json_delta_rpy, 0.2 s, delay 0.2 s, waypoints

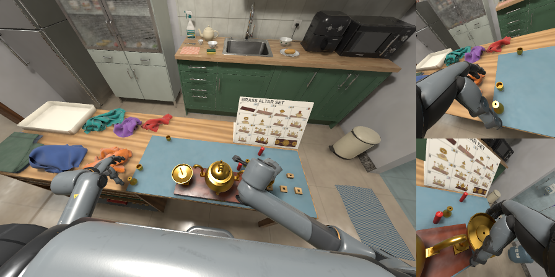R 384 -194 205, -1 -7 -100, 69 -72 4, 95, tips 16 -16 121, 28 95 124, 6 96 125, -16 90 121. L 351 448 153, 12 -23 -97, -87 -48 0, 96, tips 17 17 119, 30 -110 121, 6 -112 122, -18 -111 119. Base. Camera 124 8 771, 60 7 -80, 11 -99 0

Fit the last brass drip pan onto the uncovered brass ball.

{"right": {"position": {"x": 0.0, "y": -5.4, "z": -4.2}, "rotation": {"roll": -0.4, "pitch": 0.3, "yaw": 0.5}, "grip": 0.84, "thumb": {"thumb_x": 0.0, "thumb_y": 24.0, "thumb_z": 5.0}, "index": {"index_x": 1.0, "index_y": -15.9, "index_z": 2.0}, "middle": {"middle_x": 0.0, "middle_y": -16.6, "middle_z": -0.7}, "ring": {"ring_x": -2.0, "ring_y": -1.9, "ring_z": 0.0}}, "left": {"position": {"x": 0.0, "y": -0.4, "z": 0.3}, "rotation": {"roll": 0.8, "pitch": 0.1, "yaw": 0.1}, "thumb": {"thumb_x": 0.1, "thumb_y": 0.0, "thumb_z": 0.0}, "index": {"index_x": 0.4, "index_y": -0.3, "index_z": -0.1}, "middle": {"middle_x": 0.0, "middle_y": 0.2, "middle_z": 0.0}, "ring": {"ring_x": 0.1, "ring_y": 0.4, "ring_z": 0.3}}}
